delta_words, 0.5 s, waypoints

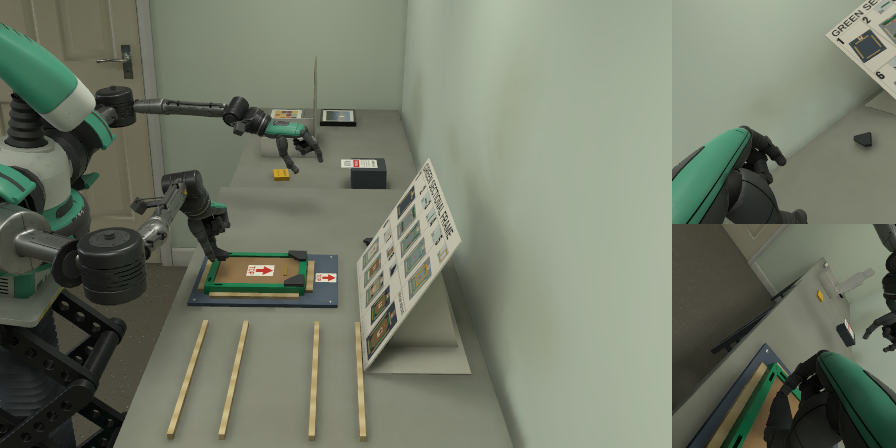R -258 680 1366, 26 97 2, -6 0 100, 23, tips 15 20 124, 15 71 125, 7 45 63, -10 42 56, -22 42 51. L -64 597 1704, 46 88 -4, -88 47 7, 36, tips 15 -12 124, 15 -82 126, 6 -44 74, -10 -40 66, -21 -39 60. Base. Camera 760, 1 41 91, 100 -2 0

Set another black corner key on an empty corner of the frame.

R right 1 down 23 near 50 cw 4 close 15t501518497i502482496m500500500r500500500l500500500 L right 0 tipaway 0 close 1t499501500m500500500r500500500l500500500 B500500500
